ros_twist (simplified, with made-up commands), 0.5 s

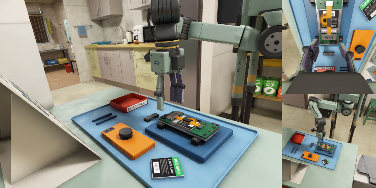R 644 -177 92, 0 0 -100, 100 -8 0, 62. Base. Camera 1028 107 290, -65 -68 -34, -70 71 -9

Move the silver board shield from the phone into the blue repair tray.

twist: {linear: {x: 0.000, y: 0.027, z: -0.023}, angular: {x: 0.00, y: 0.00, z: 0.00}}
gripper: {position: 0.062}
cmd_vel: {linear: {x: 0.000, y: 0.000}, angular: {z: 0.000}}
